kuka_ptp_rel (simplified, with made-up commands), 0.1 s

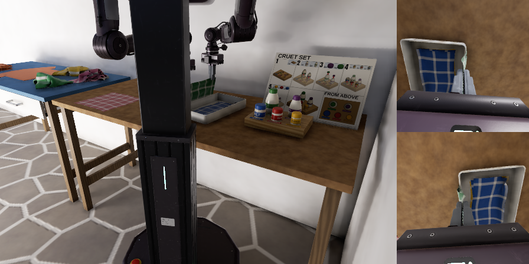R joints 28 -3 -15 59 -59 -85 -73, 530 -68 940, 0 0 -100, -56 -83 0, 2. L joints -7 2 -26 101 -23 -94 15, 360 47 938, 0 0 -100, 56 83 1, 2. Torso joints 945. Base. Camera -810 -207 1232, 90 14 -41, 15 -99 -1

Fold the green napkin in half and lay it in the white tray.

R: PTP_REL {A1 -0.28, A2 0.30, A3 0.07, A4 0.24, A5 -0.15, A6 0.20, A7 -0.03}
R: GRIP(2.9)
L: PTP_REL {A1 0.17, A2 0.11, A3 -0.61, A4 -0.29, A5 0.20, A6 0.18, A7 0.42}
L: GRIP(2.9)
